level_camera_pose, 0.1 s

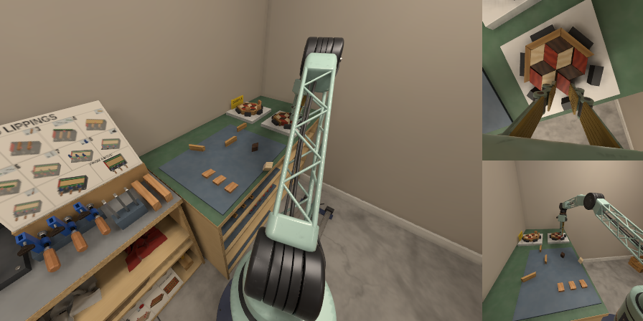R 385 521 1080, -11 99 -4, 92 12 36, 35. Base. Head -52 41. Camera 601, 0 66 75, 100 0 0
R596630520489599496592512536035 B500500500 E500500

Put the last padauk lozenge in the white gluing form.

R596631520489599496592512536029
